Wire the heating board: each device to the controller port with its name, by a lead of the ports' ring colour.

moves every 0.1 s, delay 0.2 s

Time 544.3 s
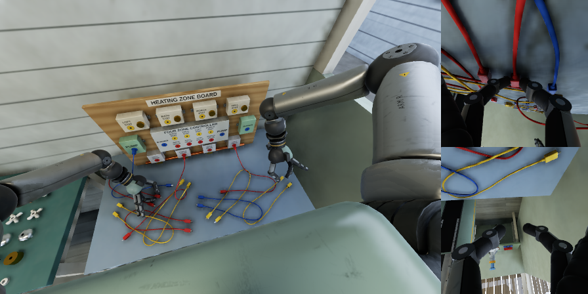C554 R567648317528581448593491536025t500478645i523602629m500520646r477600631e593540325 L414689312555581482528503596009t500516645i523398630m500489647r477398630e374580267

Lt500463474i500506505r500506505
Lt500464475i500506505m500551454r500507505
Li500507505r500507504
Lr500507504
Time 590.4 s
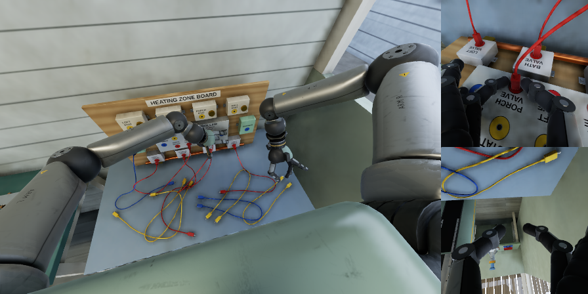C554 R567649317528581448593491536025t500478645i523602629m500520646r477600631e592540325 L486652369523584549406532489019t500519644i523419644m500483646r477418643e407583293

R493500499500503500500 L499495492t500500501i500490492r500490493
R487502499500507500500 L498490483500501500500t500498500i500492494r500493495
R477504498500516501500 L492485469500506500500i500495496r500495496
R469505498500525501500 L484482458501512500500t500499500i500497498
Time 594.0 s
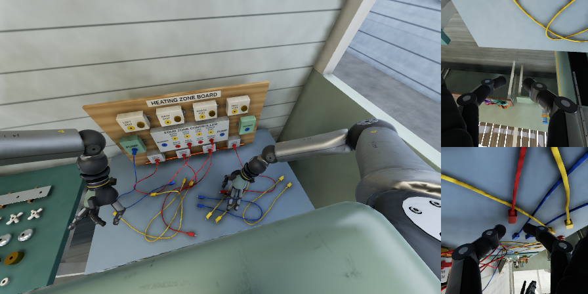C554 R506687316444582484524497403025t500478645i523602629m500520646r477600631e604579314 L397649274500581441599509512025t500522645i523397629m500480646r477397629e371540270

L500500499
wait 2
R501502500
R501504500500499499500
R501504500
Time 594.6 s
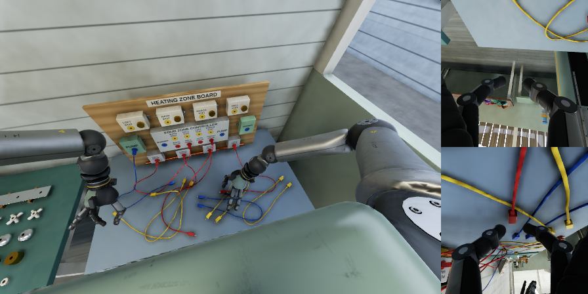C554 R507687316444582484524497403025t500478645i523602629m500520646r477600631e604579314 L397649274500581441599509512025t500522645i523397629m500480646r477397629e371540270

R500504500
R500505500
R501505499
R501504499
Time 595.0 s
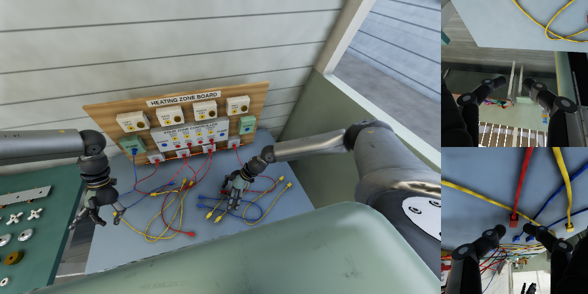C554 R507689316445582483525497403025t500478645i523602629m500520646r477600631e603581315 L397649274500581441599509512025t500522645i523397629m500480646r477397629e371540270

R500504499
R500504499
R500504499
R500504500
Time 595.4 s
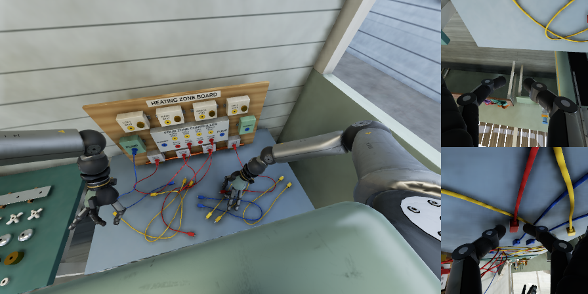C554 R507691316445582483525497403025t500478645i523602629m500520646r477600631e602581315 L397649274500581441599509512025t500522645i523397629m500480646r477397629e371540270

R500499499m500500501
Rt500499501
hold
hold
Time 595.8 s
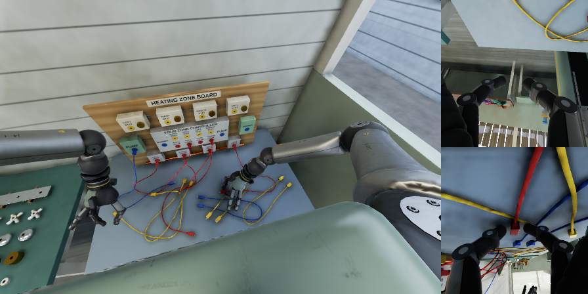C554 R507692316445582483525497403024t500478644i523602629m500521646r477600631e602582315 L397649274500581441599509512025t500522645i523397629m500480646r477397629e371540270

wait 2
Rm500501500
R500499500501500501500t500502500m500498500r500503498
Rt500506500m500495500
hold
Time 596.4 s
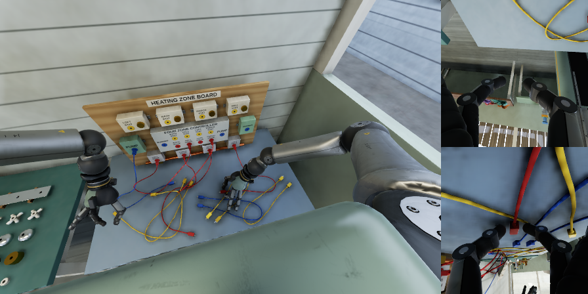C554 R507691316445582483525497403025t500478645i523602629m500520647r477600631e602582315 L397649274500581441599509512025t500522645i523397629m500480646r477397629e371540270

Rt500506500m500494500
Rt500506500m500494500
Rt500506500m500494500
Rt500501499m500493499
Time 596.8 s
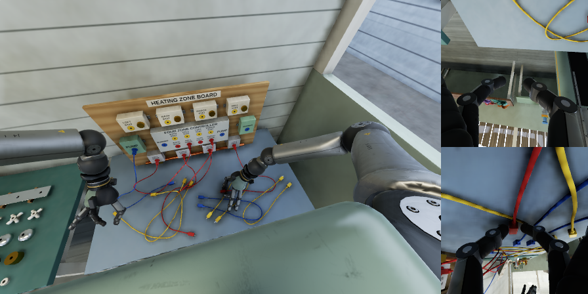C554 R507691316445582484525498403015t500484645i523602629m500516647r477602629e602582315 L397649274500581441599509512025t500522645i523397629m500480646r477397629e371540270

Rt500509496i500499501m500486494r500499501
Rt500524487i500495504m500464478r500495504
Rt500536477i500494505m500450459r500494505
Rt500539473i500494505m500448453r500494505
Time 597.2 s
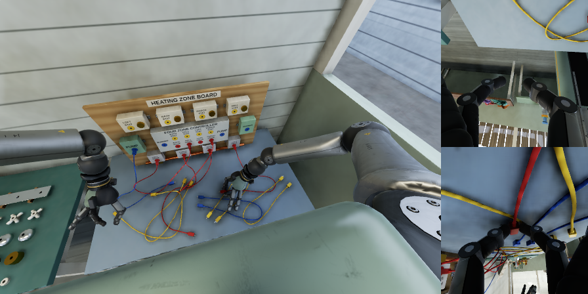C554 R507691316445582484525498403010t500485645i523602629m500513647r477602629e602582315 L397649274500581441599509512025t500522645i523397629m500480646r477397629e371540270

Ri500494505m500448454r500494505
Rt500537474i500494505r500494505
Ri500493505r500493505
Ri500494504r500493504
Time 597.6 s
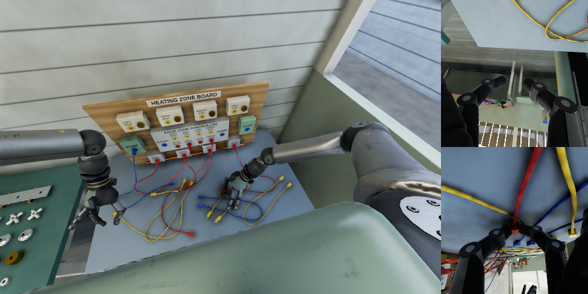C554 R507691316445582484525498403006t500488644i523596635m500512646r477596635e602582315 L397649274500581441599509512025t500522645i523397629m500480646r477397629e371540270

R500498499
R500491500i500495503r500495503
R500480500i500495503r500493504
R500461500
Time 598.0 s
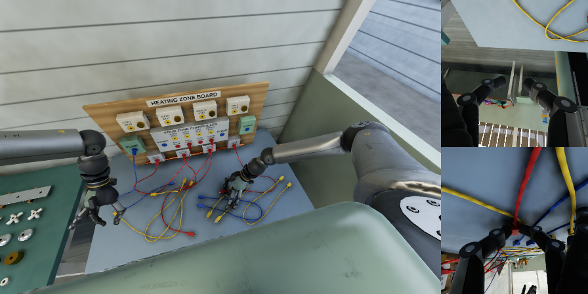C554 R507691316445582484525498403006t500488644i523590639m500512646r477587640e602582315 L397649274500581441599509512025t500522645i523397629m500480646r477397629e371540270

R499446500500502500500i500496502r500496502
R492444505498514500500
R484450512496528500500i500497501r500498501e511485496
R478463517495538501500i500497501e502494500
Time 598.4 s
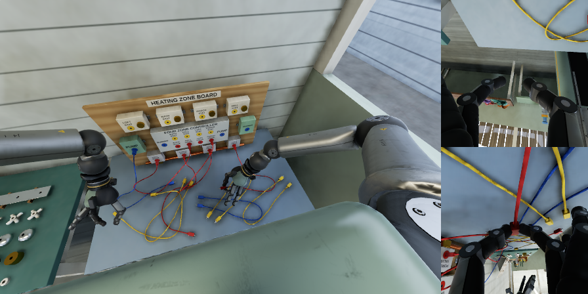C554 R506676317444582485524498403006t500488644i523585642m500512646r477581644e608574313 L397649274500581441599509512025t500522645i523397629m500480646r477397629e371540270

R474475522495542503500e493503505
R472484525495543504500i500496502e482510511
R471489527496543504500e471514517
R469493530496544504500
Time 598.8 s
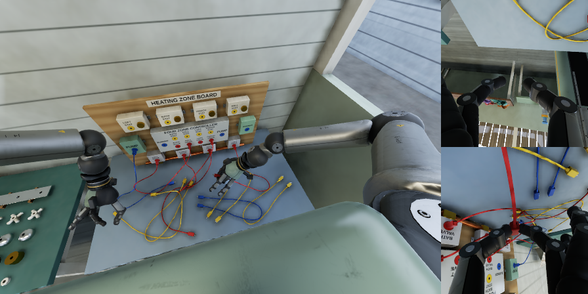C554 R497660325442581509473492404006t500488644i523581644m500512646r477580645e609571313 L397649274500581441599509512025t500522645i523397629m500480646r477397629e371540270

R470496533497542505500
R471499537498537505500
R474502538499530504500
R482502531500517502500
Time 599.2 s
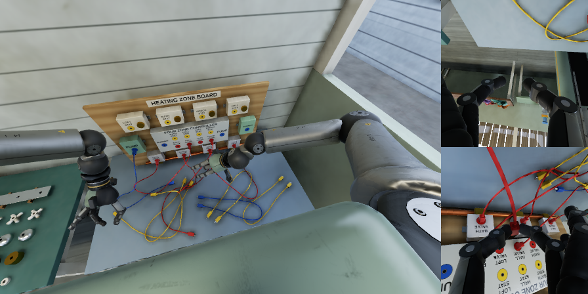C554 R483657341455578543418483445006t500488644i523578645m500512646r477579645e588580323 L397649274500581441599509512025t500522645i523397629m500480646r477397629e371540270

R491502521500506500500e482501506
R498500511e492496504
hold
hold
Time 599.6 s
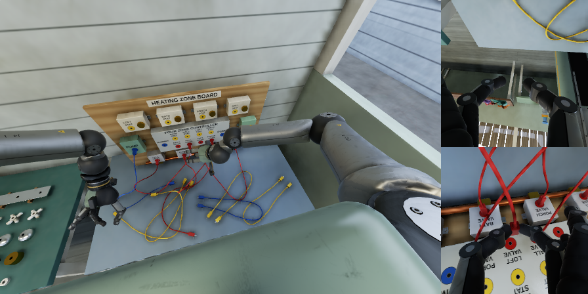C554 R477658353463578551409481463006t500488644i523578645m500512646r477579645e580583325 L398649274500581441599509512025t500522645i523397629m500480646r477397629e372540269

hold
hold
hold
R501497504500501500500
R501495509
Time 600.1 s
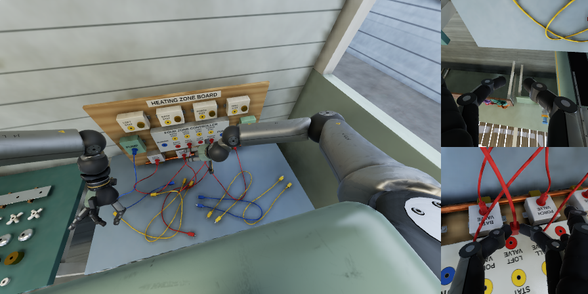C554 R477658354464578551409482463006t500488644i523578645m500512646r477579645e579582326 L398649274500581441599509512025t500522645i523397629m500480646r477397629e371540270

R501494511500501500500
R501495513
R499496511
R499497509
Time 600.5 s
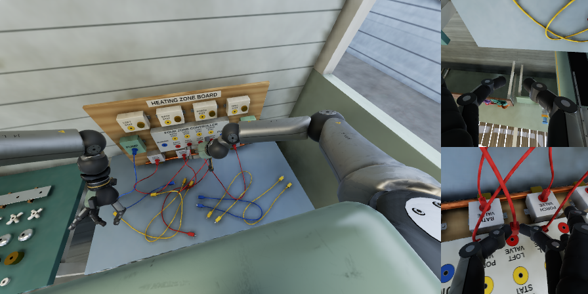C554 R477657358464578552408482465006t500488644i523578645m500512646r477579645e578581326 L398649274500581441599509512025t500522645i523397629m500480646r477397629e371540270

R500498506
R500498505
R499499505
R499499506
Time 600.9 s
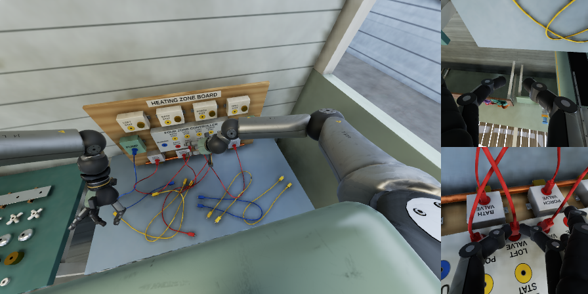C554 R476656362464578552408482465006t500488644i523578645m500512646r477579645e578580327 L398649274500581441599509512025t500522645i523397629m500480646r477397629e371540270

R498499507500501501500
R498500509
R498500511
R497500512
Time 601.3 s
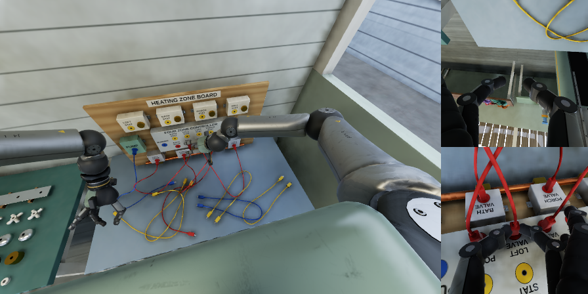C554 R475656364464578551408481465006t500489643i523578645m500512646r477579645e577581328 L397649274500581442599509512025t500522645i523397629m500480646r477397629e371540270

R498500509
R498500509
hold
hold
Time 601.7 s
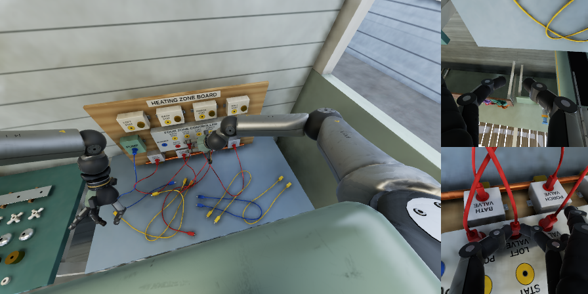C554 R475656366464578551408481465006t500489643i523578645m500513646r477579645e576581328 L397649275500581442599509512025t500522645i523397629m500480646r477397629e371540271

R499500505
R500499501
R501499498
R501499496500500500500
hold
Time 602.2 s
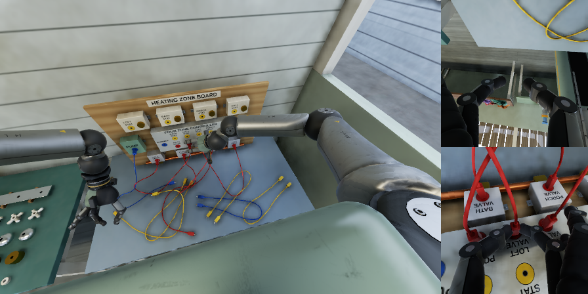C554 R475656365464578552408481465006t500489643i523578645m500513646r477579645e577581327 L397649275500581441599509512025t500522645i523397629m500480646r477397629e371540270

hold
Rt500528483m500456469
R501499498t500510496m500482493
Rt500499500m500499500
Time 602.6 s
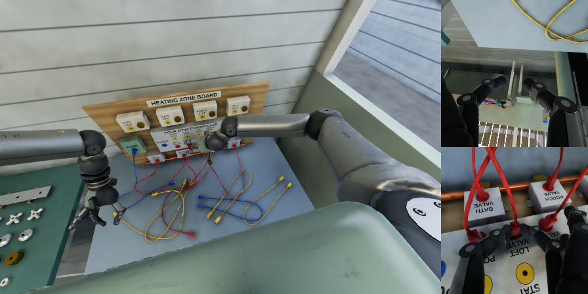C554 R476655364464578552408481465006t500489643i523578645m500513646r477579645e577581327 L398649274500581441599509512025t500522645i523397629m500480646r477397629e371540269

Rm500500499
R501500499t500500499m500500499
Rt500500499m500500499
Rt500498499m500501499
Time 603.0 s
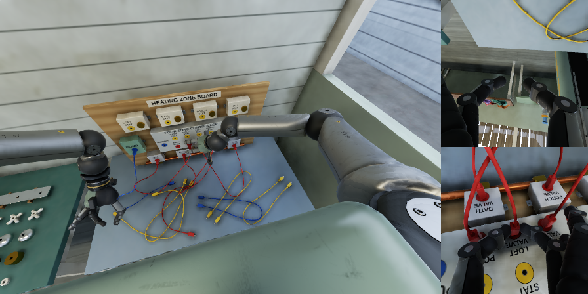C554 R476655364464578551408481465012t500486644i523578645m500515647r477579645e577581327 L398649274500581441599509512025t500522645i523397629m500480646r477397629e371540270

Rt500493500i500508496m500506499r500508496
Rt500491501i500514492m500507500r500514492
R501499499t500494501i500517489m500504500r500513492
Rt500497501i500513491r500510493
Ri500511492r500509493
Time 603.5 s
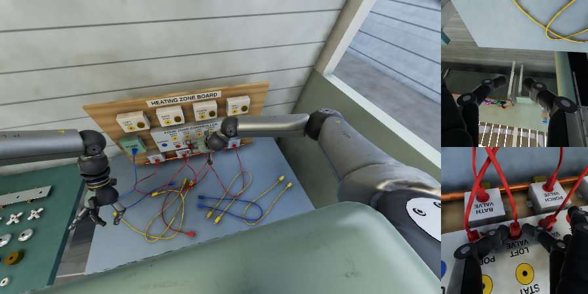C554 R476656364464578551408481465023t500480644i523587641m500521646r477589640e577581327 L398649274500581441599509512025t500522645i523397629m500480646r477397629e371540270

Ri500508494r500509493
hold
R503497496i500503497e500495502 L503498495t500497500m500503500
R505492489e503495501 L506497488t500495500m500505500
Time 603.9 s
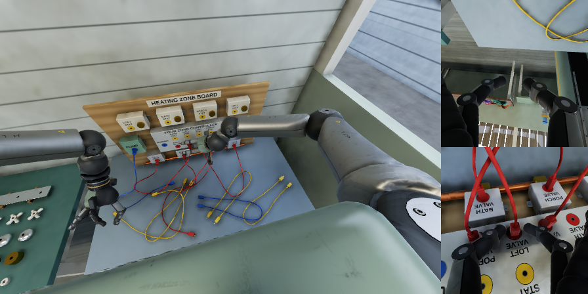C554 R476656364464578551408481465025t500478645i523599632m500521646r477599633e577581327 L398649274500581441599509512025t500522645i523397629m500480646r477397629e371540270

R513487480500496500500r500501499e515494497 L512498485500493500500
R524482470501490500500e533489492 L521501487500482500500t500495500m500505500
R534482466501481499500 L528506495501472499500t500495500m500505500
R541486468500472499500 L530511506501465499500t500495500m500505500
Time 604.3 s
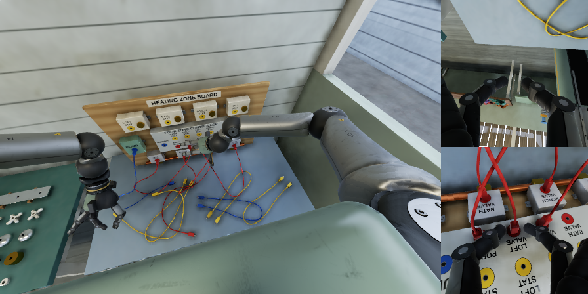C554 R480652358462578550410481461025t500478645i523602629m500521646r477602630e586577325 L401649270504581441598509519016t500518645i523397629m500484647r477397629e368541265

R545490471500465499500 L529515517501461499500t500495500m500505500
R544493475501462499500 L527518523501462499500t500495500m500505500e488528478
R544495478501461499500 L525520527501462499500t500495500m500505500
R543496480501461499500 L523521529502463499500t500495500m500505500
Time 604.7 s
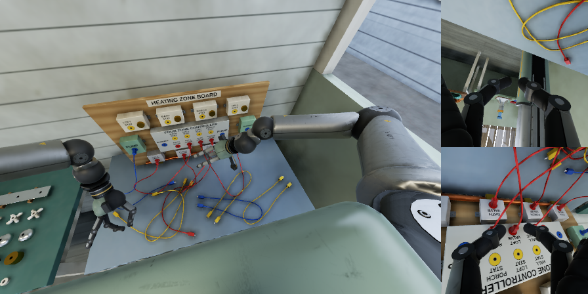C554 R496646345446579530434483427025t500478645i523602629m500521646r477601630e611569313 L414654275534581453575507566005t500513645i523397629m500490647r477397629e362551255

R544498481501460499500 L523523533502463499500t500495500m500504500
R543499483501461500500 L522524535502465500500t500496498m500507497r500501501
R544500484501460500500e504487497 L520526538502466500500t500483491i500503502m500526485r500504504
R542501486502460499500 L518527541502468500500t500487494i500508506m500520489r500506505
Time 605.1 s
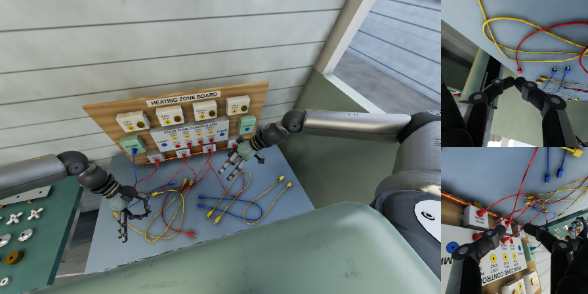C554 R515645335439579497485485402025t500478645i523602629m500521646r477601630e622562303 L425664289554581478530506595000t500508645i523397629m500493647r477397629e360561249

R542502486502459499500 L514530543502472500500t500495498i500506505m500509496r500506505
R540502486501459499500 L510530543502480501500t500499499i500506505m500504498r500506505
R538502487501460500500 L504525536502488501500i500507505r500506505
R537503487501459500500e475487527 L501518525m500504498r500504503
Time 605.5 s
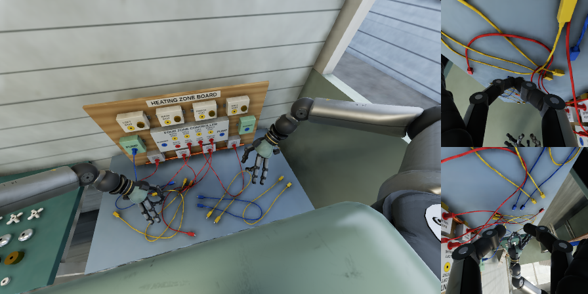C554 R531646329448580469535487407025t500478645i523602629m500521646r477601630e621559305 L431675305558582502491504599000t500507644i523403634m500495646r477403634e361569250

R536503486501459500500e469475529 L498510517t500498499i500503502r500500499e509505516
R536502487501458500500e467473528 L497506514i500502501r500498498
R534503489502458500500e466474525 L496504514i500501500r500500499
R533504489501458500500e468479522 L496504515t500491496i500499499m500514493r500502501
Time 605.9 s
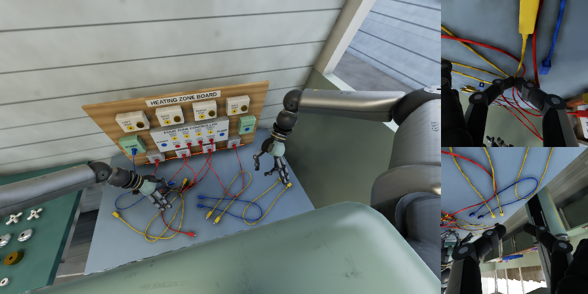C554 R547647322473580446582489444025t500478645i523602629m500521646r477601630e612552313 L431683317557582509480503598000t500509644i523409638m500494646r477408638e366574257

R529503490501458500500e471485518 L496503515t500477486i500499499m500534476r500503502
R523503491501461500500e473489515 L497503513t500466475i500502502m500547456r500504503
R516501493501468500500e479492511 L498502510t500465473i500505503m500548452r500506504
R508500496500478500500e483493509 L499501507t500466474i500507504r500507504
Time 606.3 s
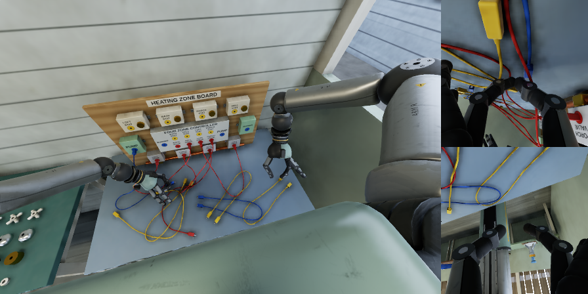C554 R564648318512581442599491509025t500478645i523602629m500521646r477601630e598542323 L430685325557582509480503598000t500507643i523410638m500496646r477409638e370575263

R503500498500488500500e485494507 L499501503t500470479i500503502m500545459r500503502
Lt500487492i500494496m500526482r500494496
R500500498500499500500 L500500499t500508501i500487491m500496498r500487491
Lt500516502i500487491m500484501r500487491
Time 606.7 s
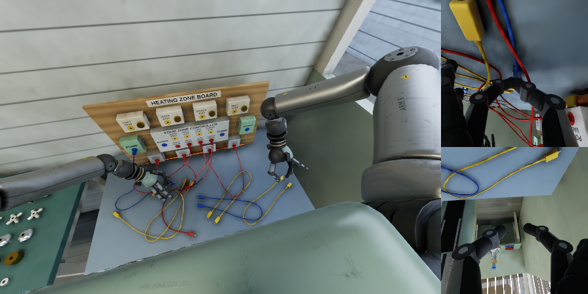C554 R567649317528581448593492536025t500478645i523602629m500521646r477601630e593540325 L429686328557582509480503598000t500505642i523415641m500495646r477414641e371576265

Li500490493r500490492
Lt500511502i500493495r500493495
hold
hold
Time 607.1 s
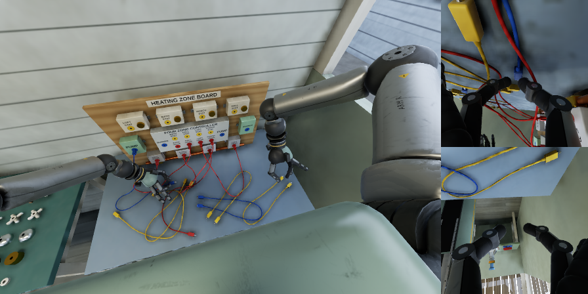C554 R567649317528581448593492537025t500478645i523602629m500521646r477601630e593540325 L429686328557582509480503598014t500516644i523401632m500485646r477401632e371576265

hold
hold
L500500500500501500500
L500501502500504500500
L500502504500507500500
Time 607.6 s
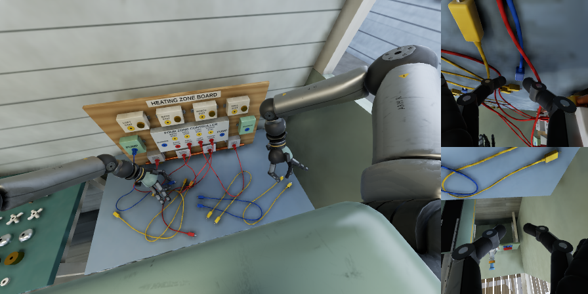C554 R567649317528581448593492537025t500478645i523602629m500521646r477601630e593540325 L429686328557582509481503598024t500522645i523398630m500480647r477397629e371576265

L500504504500506500500
L500504503500505500500
L500504500
L500504499
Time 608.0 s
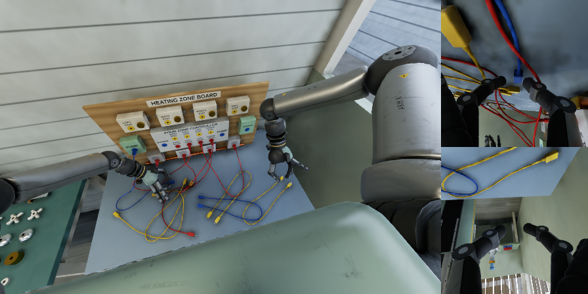C554 R567649317528581448593492537025t500478645i523602629m500521646r477601630e593540325 L429688329557582504488503599024t500522645i523398630m500480647r477397629e374577269

L500505498
L500504499
L500499499
hold
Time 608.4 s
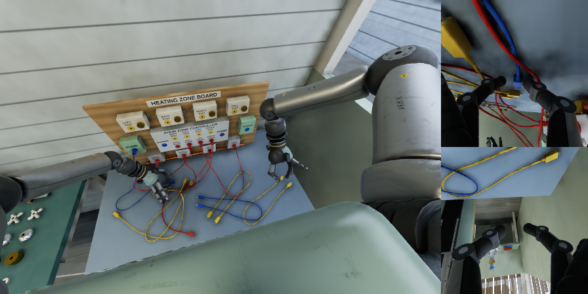C554 R567649317528581448593492537025t500478645i523602629m500521646r477601630e593540325 L429690330557582504490503599024t500521645i523398630m500480647r477397629e376578270

Lt500501500
hold
hold
hold
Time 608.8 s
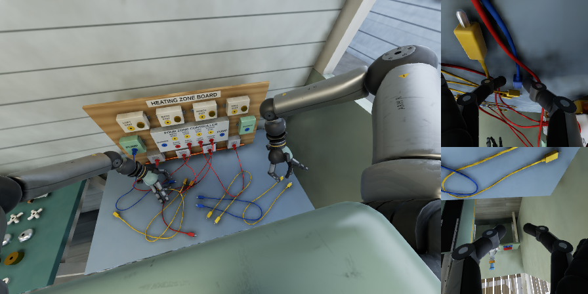C554 R567649316528581448593492537025t500478645i523602629m500521646r477601630e593540325 L429690330557582504490503599024t500522645i523398630m500480647r477397629e376578270

hold
Lt500499500m500502500
L501499499501500499500t500495500m500505500
hold
Lt500495500m500505500
Lt500495500m500505500
Lt500495500m500505500
